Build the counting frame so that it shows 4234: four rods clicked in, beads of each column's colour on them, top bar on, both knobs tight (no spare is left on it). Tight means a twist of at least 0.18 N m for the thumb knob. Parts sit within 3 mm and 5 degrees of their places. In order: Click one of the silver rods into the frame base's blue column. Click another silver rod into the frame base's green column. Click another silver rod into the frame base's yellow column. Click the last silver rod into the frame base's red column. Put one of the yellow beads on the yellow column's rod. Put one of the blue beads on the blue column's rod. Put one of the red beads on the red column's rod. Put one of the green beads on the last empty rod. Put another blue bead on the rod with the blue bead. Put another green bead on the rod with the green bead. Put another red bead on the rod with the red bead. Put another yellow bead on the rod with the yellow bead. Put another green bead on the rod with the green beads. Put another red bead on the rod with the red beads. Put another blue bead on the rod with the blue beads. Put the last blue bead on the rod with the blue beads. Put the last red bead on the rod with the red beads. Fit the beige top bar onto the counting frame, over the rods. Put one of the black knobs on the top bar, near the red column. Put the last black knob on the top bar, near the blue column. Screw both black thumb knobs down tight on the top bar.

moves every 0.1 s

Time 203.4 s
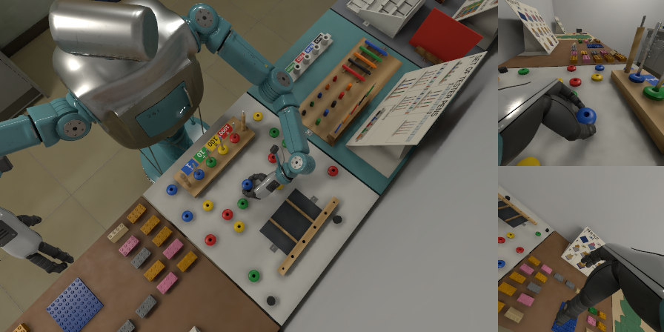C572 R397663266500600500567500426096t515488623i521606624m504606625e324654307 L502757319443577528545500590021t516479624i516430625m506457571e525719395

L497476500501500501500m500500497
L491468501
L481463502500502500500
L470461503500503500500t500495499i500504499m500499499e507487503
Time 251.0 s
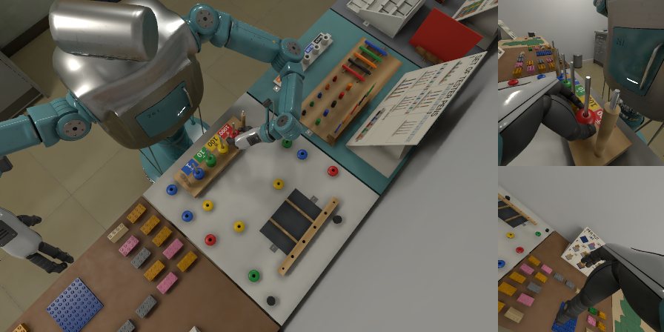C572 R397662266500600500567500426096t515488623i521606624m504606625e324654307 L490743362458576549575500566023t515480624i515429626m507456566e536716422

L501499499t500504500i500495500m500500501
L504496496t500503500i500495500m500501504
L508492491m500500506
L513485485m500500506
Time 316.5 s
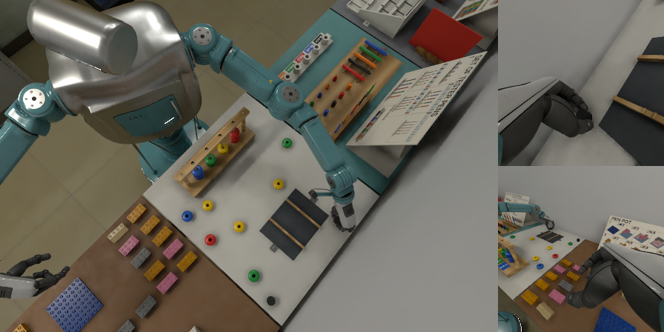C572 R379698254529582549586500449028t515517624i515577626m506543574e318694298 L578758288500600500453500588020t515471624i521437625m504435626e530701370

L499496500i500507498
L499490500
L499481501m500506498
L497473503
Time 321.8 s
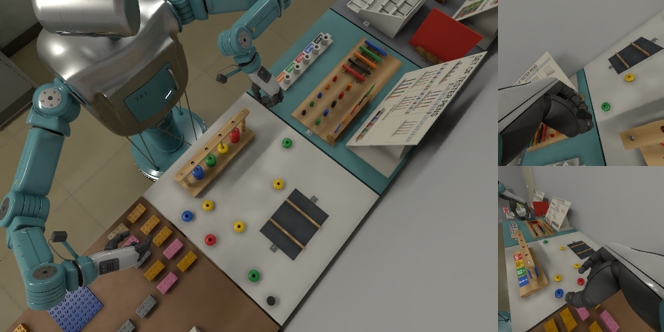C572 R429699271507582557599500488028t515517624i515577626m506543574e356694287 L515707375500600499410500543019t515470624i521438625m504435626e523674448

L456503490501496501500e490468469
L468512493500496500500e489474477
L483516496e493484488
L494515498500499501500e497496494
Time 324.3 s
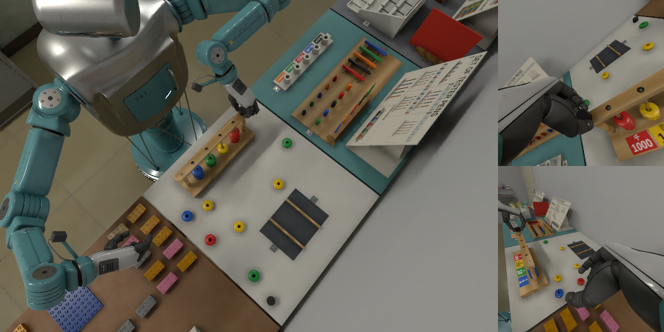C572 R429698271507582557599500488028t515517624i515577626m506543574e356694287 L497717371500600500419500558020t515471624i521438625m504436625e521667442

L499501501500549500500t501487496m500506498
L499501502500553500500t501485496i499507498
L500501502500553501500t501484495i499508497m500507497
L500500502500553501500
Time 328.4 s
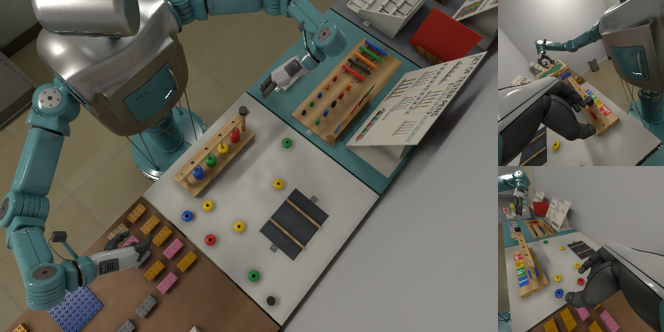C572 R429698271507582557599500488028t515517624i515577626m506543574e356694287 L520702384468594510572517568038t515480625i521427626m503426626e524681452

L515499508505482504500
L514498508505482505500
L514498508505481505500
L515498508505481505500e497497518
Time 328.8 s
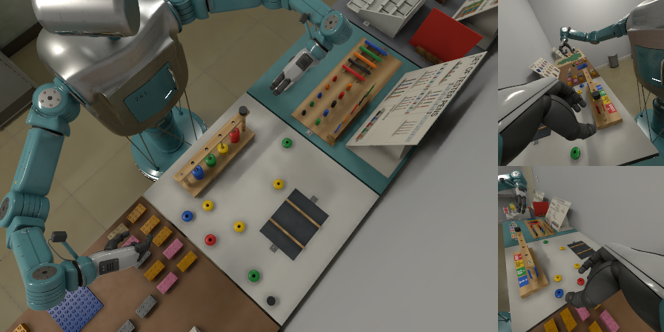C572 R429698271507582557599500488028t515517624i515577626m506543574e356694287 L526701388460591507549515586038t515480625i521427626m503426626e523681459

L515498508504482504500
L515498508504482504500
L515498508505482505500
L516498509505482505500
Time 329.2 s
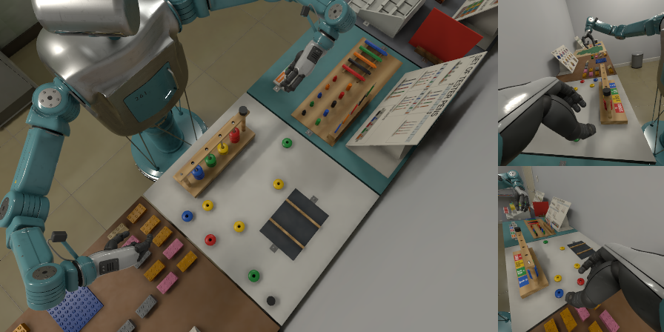C572 R429699271507582557599500488028t515517624i515577626m506543574e356694287 L532700391452588501524511596038t515480625i521427626m503426626e522681466

L516498509504482504500
L516498509504482504500
L516498509505482505500
L516498509505482505500
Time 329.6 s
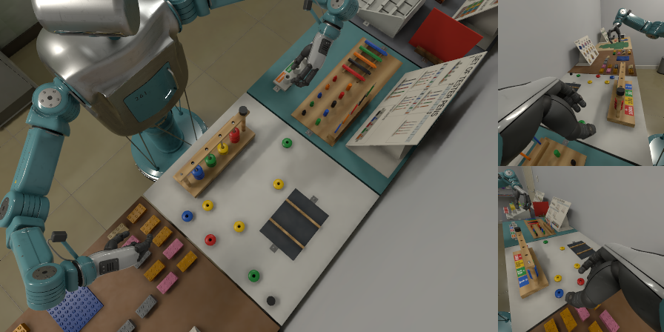C572 R429698271507582557599500488028t515517624i515577626m506543574e356694287 L539699394447584494497505600038t515480625i521427626m503426626e521681471

L514498508504484504500
L512498507503487503500
L509499505502491502500
L506500504502494501500
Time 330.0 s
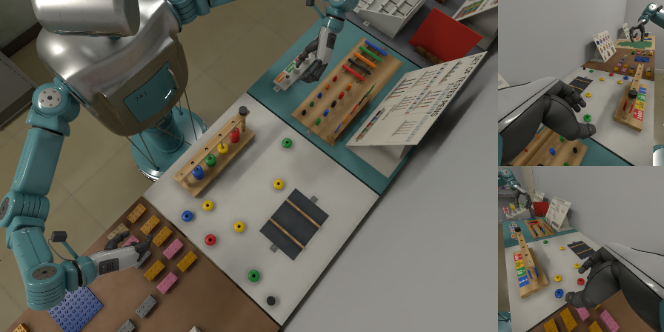C572 R429698271507582557599500488028t515517624i515577626m506543574e356694287 L544698397445582488479501598038t515480625i521427626m503426626e520681475

L503500502
hold
hold
B500500501
B503499508
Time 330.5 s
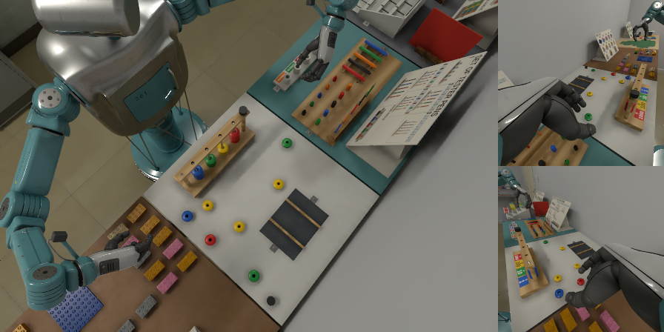C572 R430698271507582557599500488028t515517624i515577626m506543574e356694287 L544698397445583487478500597038t515480625i521427626m503426626e519681476

B507498522
B512498538
B516497552
B519496562
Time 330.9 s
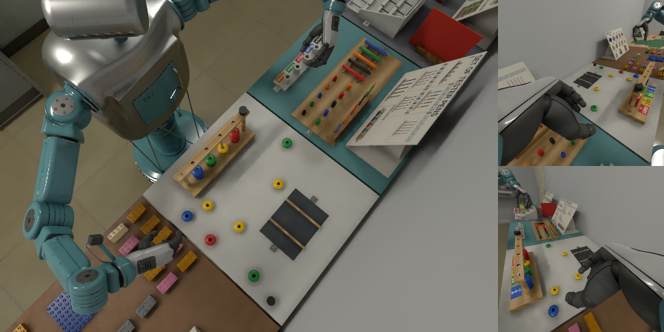C572 R452698273500582557600500501028t515517624i515577626m506543574e373694280 L550698413447583480465500594038t515480625i521427626m503426626e516681485

B521496567
B522496569
B521496566
B518497560
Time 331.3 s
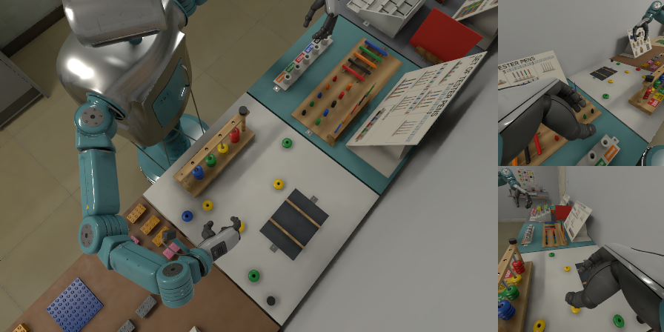C572 R488699281488582556598500521028t515517624i515577626m506543574e409694272 L554699438452583470447500585038t515480625i521427626m503426626e506681502

B515497550
B511498537
B506498521
hold
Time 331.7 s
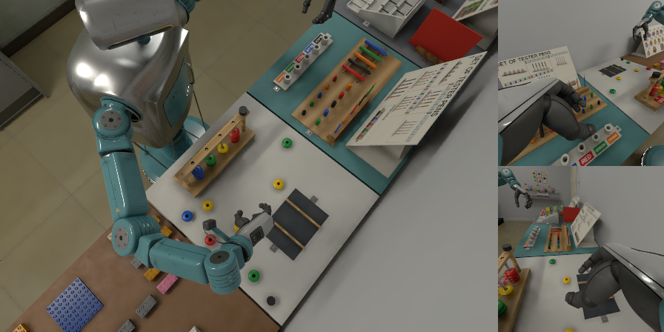C572 R504699288482582554595500531028t515517624i515577626m506543574e430694271 L554699451455582465439500579038t515480625i521427626m503426626e499681511

hold
hold
hold
hold
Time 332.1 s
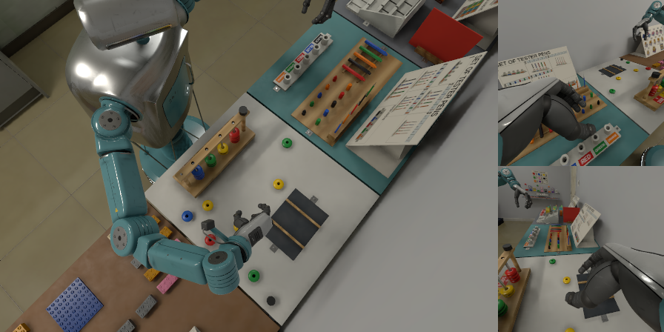C572 R503698287483582554595500530028t515517624i515577626m506543574e429694271 L554698450455583466439500579038t515480625i521427626m503426626e499681511

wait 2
Rt500498500i500503500m500500502
Rt500490501i501511501m499501515
Rt500480501i504521500m498518538
Rt500475499i505523499m498551547
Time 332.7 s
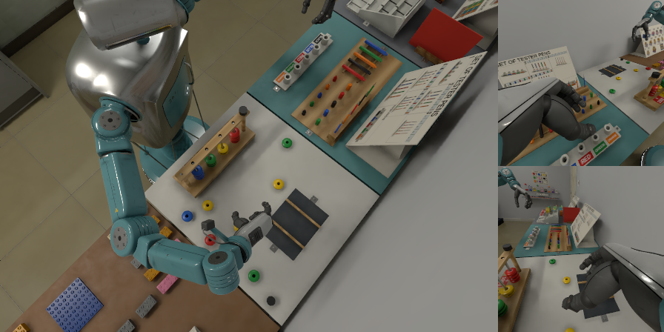C572 R503698287483582554595500530054t515503626i517593627m505550603e430694271 L554698450455583466439500579038t515480625i521427626m503426626e499681511

Rt501480498i504516498m499556534
Ri503509498m500545512
Rt500496499m500522500
hold
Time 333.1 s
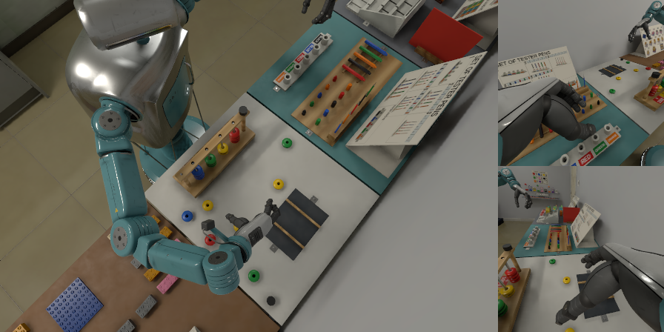C572 R503698287483582554595500530096t515488623i521606624m504604625e430694271 L554698450455583466439500579038t515480625i521427626m503426626e499681511

hold
R501503495499502500500t500502500i500499500m500498500
R503507489497503500500t500507501i500493501m500492500
R505513481494505500500t500512501i500488501m500487500
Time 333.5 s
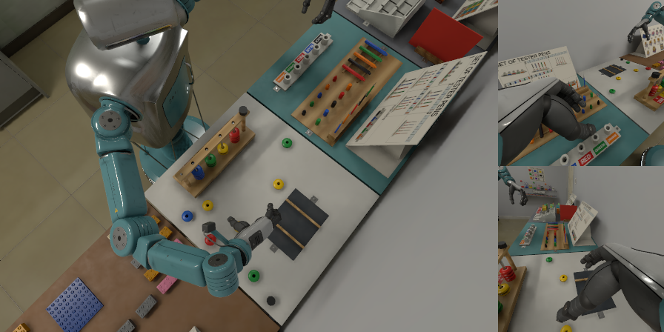C572 R503700285484583553596501528096t515490623i521603625m504603625e429694271 L554698450455583466439500579038t515480625i521427626m503426626e499681511

R507517476493508500500t500515501i500486501m500488500
R508521469491510501500t500514500i500488500m500488500
R510524463489512501500t500513500i500488500m500488500
R511526461488513500500t500513500i500489500m500488500
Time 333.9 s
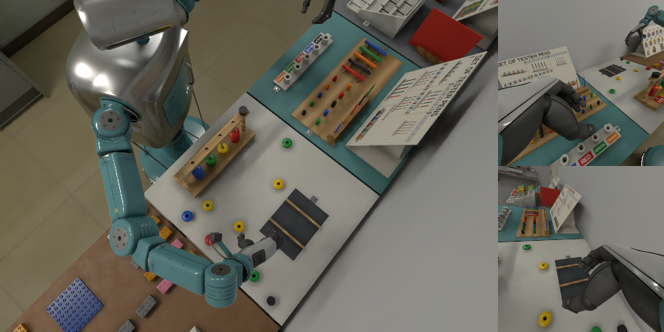C572 R507709272490589544599504514064t515508624i521586625m504587625e429694271 L554698450455583466439500579038t515480625i521427626m503426626e499681511

R511527460487513500500t500513500i500488500m500488500
R511528459487513500500t500502500i500499500m500500501
R511528460487513500500t500505500i500497500m500499500
R511528460487513501500t500501500i500496500m500496500
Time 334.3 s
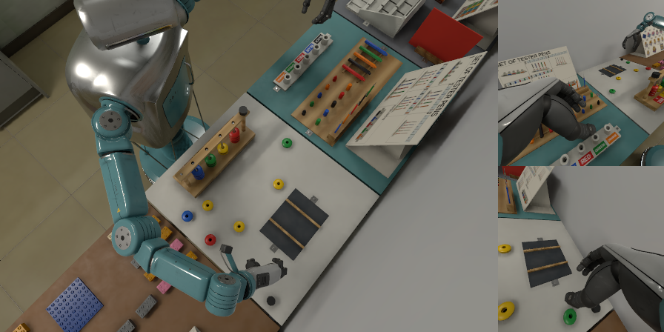C572 R513722252497596527600505492047t515517624i521578626m504580626e430696271 L554698450455583466439500579038t515480625i521427626m503426626e499681511

R512527460487513501500t500503500
R513527460487513500500t500502500m500495500
R512528461487513500500t500504500i500498500m500500499
R511529462488513500500t500501500i500499500m500499500
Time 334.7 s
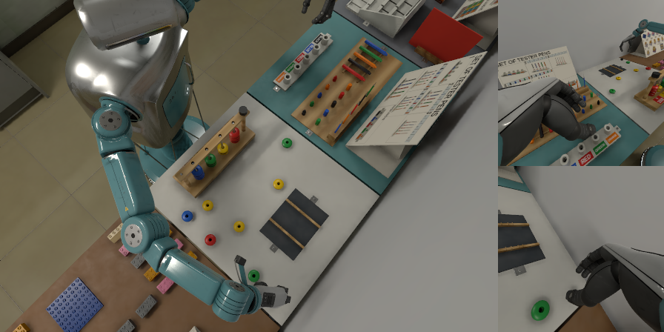C572 R517734235499600510596504473038t515521624i521573626m504575625e435697273 L554698450455583466439500579038t515480625i521427626m503426626e499681511

R511529466489511500500
R508530476492508500500
R505529486495505500500
R502523493
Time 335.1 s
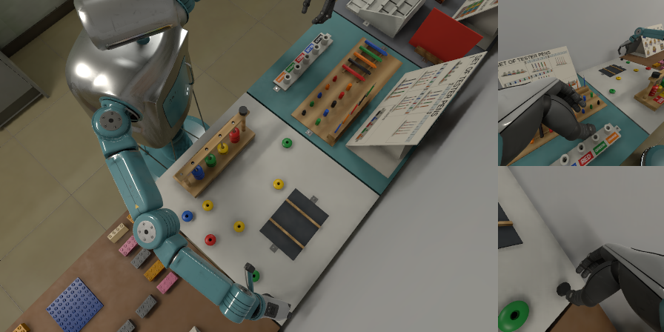C572 R520745225499600501593501463038t515520624i521573626m504574625e441700276 L554698450455583466439500579038t515480625i521427626m503426626e499681511

R502516498
R501508500
hold
R500500500
hold
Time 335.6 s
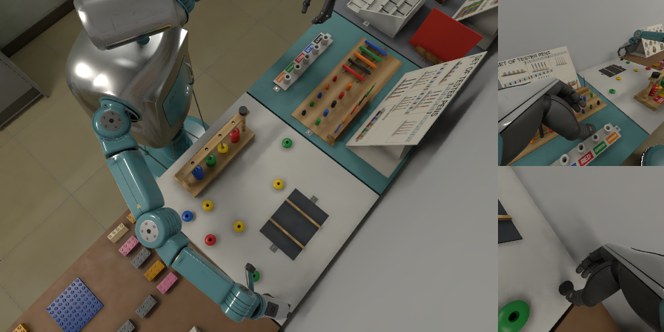C572 R520749225500600500593500463038t515520624i521573626m504574625e442702277 L554698450455583466439500579038t515480625i521427626m503426626e499681511

R500501500
R499504501
R499509502500500499500
R499515502
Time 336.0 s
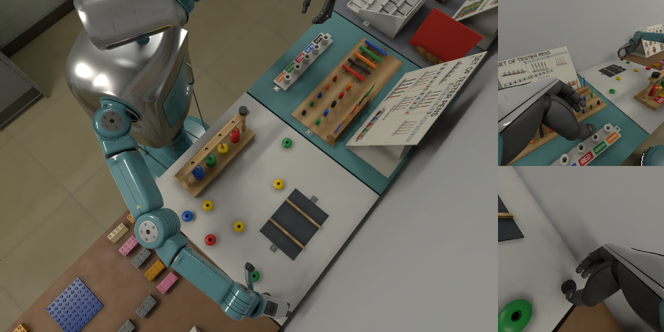C572 R520752225500600500593500463038t515520624i521573626m504574625e441703277 L554698450455583466439500579038t515480625i521427626m503426626e499681511

R499519501
R500516501
R500511500
R500506500
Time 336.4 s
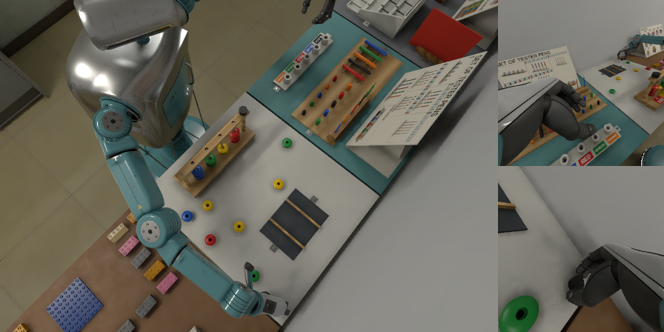C572 R520757226500600500593500463038t515520624i521573626m504574625e441706278 L554698450455583466439500579038t515480625i521427626m503426626e499681511

hold
R500500500
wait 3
Rt500505500i500494500m500495500
hold
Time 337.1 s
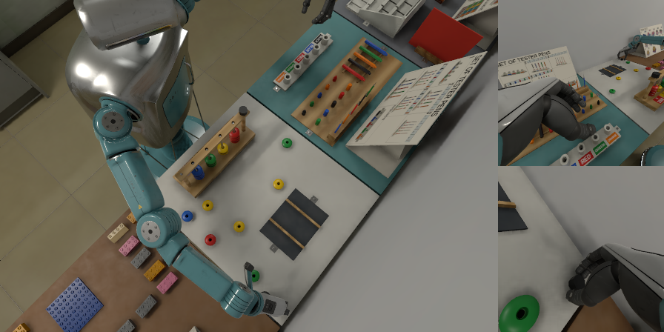C572 R520758226500600500593500463037t515521624i521572626m504573625e441706278 L554698450455583466439500579038t515480625i521427626m503426626e499681511

Ri500494500m500495500
Rt500504500i500494500m500495500
Rt500504500i500494500m500495500
Rt500504500i500494500m500495500
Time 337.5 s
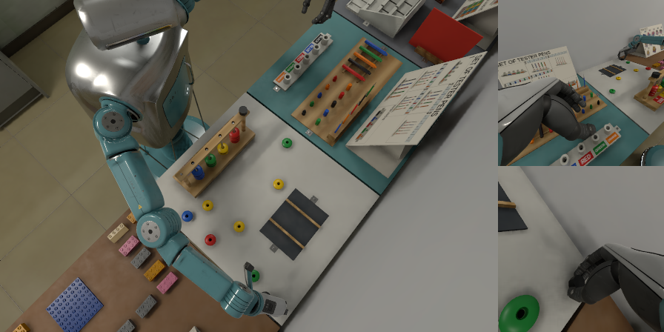C572 R520758226500600500593500463024t515526625i521564626m504566625e441706278 L554698450455583466439500579038t515480625i521427626m503426626e499681511

Rt499500500i500499500m500495500
Rt500501500i500497500m500499500
Rt500508498i500494498m500499499
Rt501514496i500491497m500498498
Rm500497498
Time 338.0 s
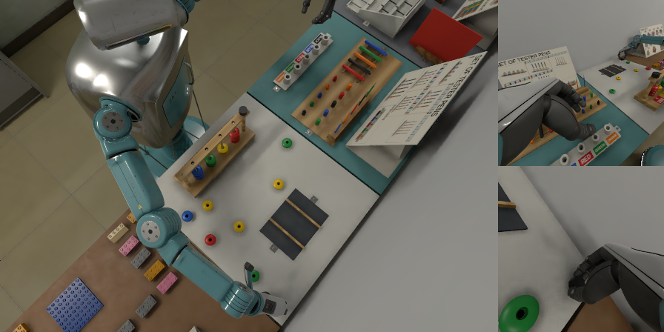C572 R520758226500600500593500463021t515527624i521561626m504564625e441706278 L554698450455583466439500579038t515480625i521427626m503426626e499681511

Rt501513497m500496499
R500497500i499491497m500495499
R500490500e496493496
R499481501t502513497e491491495
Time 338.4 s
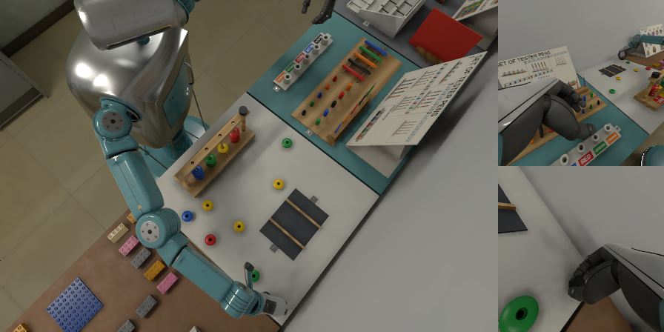C572 R520756226500600500593500463020t515527624i521561625m504563625e441705277 L554698450455583466439500579038t515480625i521427626m503426626e499681511

R496473503e487490492
R492466508t502514496i499491497
R485461513t501515496i499490497
R480458517500500500500t501516496i499489497m501495498
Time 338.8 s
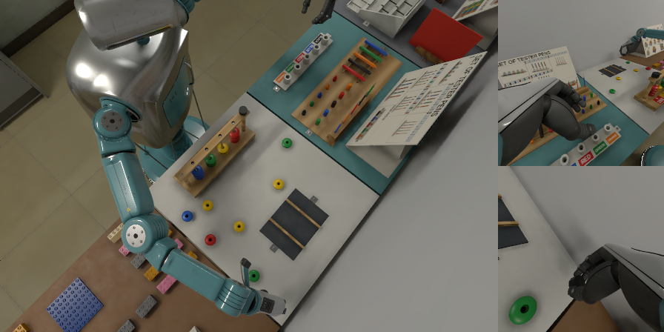C572 R517742229500600500593499462020t515528624i521561625m504563625e432701273 L554698450455583466439500579038t515480625i521427626m503426626e499681511

R478458519t501517496
R478458520i500488496
R479459520
R481462517
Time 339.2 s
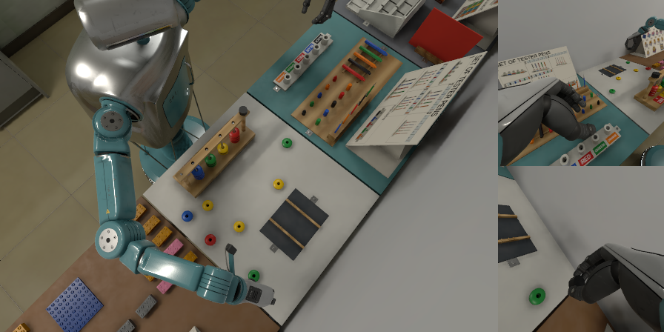C572 R507725237501600499593499462020t515528625i522561626m504563625e419695269 L554698450455583466439500579038t515480625i521427626m503426626e499681511

R483468514
R487476511
R492483508
R496490505
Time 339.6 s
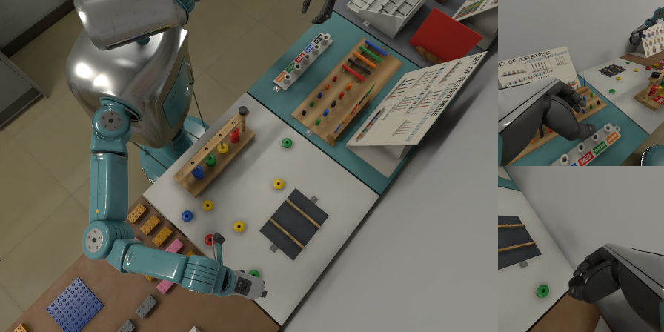C572 R502715242501600499593499462020t515528625i522561626m504563625e414692268 L554698450455583466439500579038t515480625i521427626m503426626e499681511

hold
R499499500
Rt503517495i499489496
R500500500
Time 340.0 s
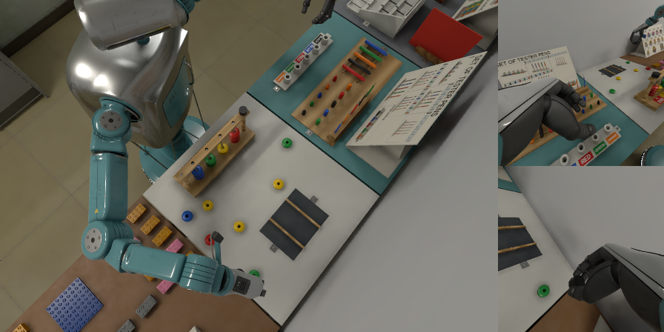C572 R501713242500600500593500462019t515528625i522561626m504563625e414692268 L554698450455583466439500579038t515480625i521427626m503426626e499681511

B499500496
B495501485
B491503469
B487504454
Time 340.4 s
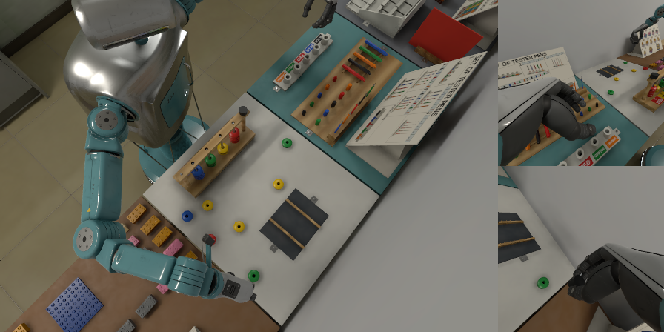C572 R492713239500600500591500458019t516528625i522561626m504563625e406692269 L554698444454583468443500582038t515480625i521427626m503426626e502681507

B484505443
B481506435
B480507432
B480507432
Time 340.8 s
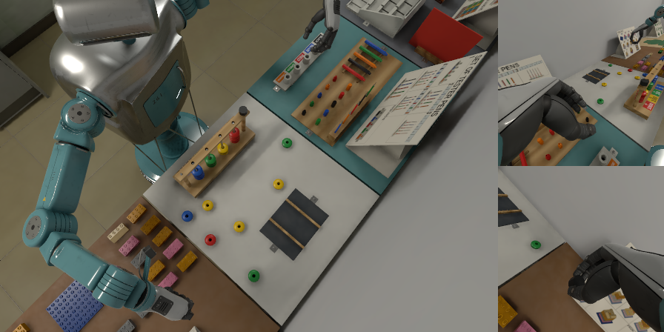C572 R451713231500600500581499442019t516528625i522561626m504563625e372692276 L552698420448583477460500592038t515480625i521427626m503426626e513681492

B482506437
B485505446
B488504458
B492502472
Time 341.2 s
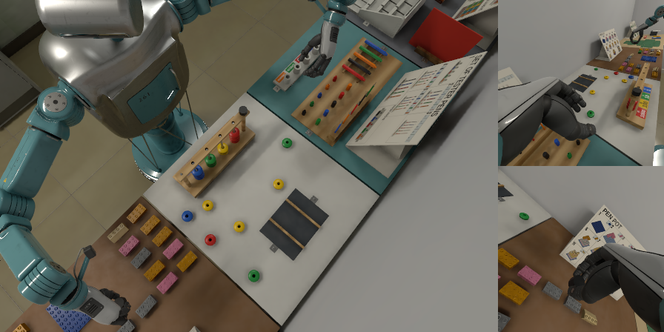C572 R415713230501600500570499429019t516528625i522561626m504563625e345692288 L546698399445583486476500597038t515480625i521427626m503426626e519681477

B497501488
hold
hold
hold
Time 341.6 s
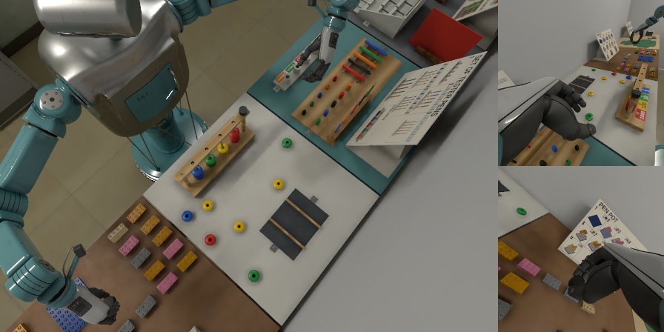C572 R411713230500600500569500427019t516528625i522561626m504563625e342692290 L545699397445583487478500598038t515480625i521427626m503426626e520681475

hold
hold
hold
hold
R501500504500498500500
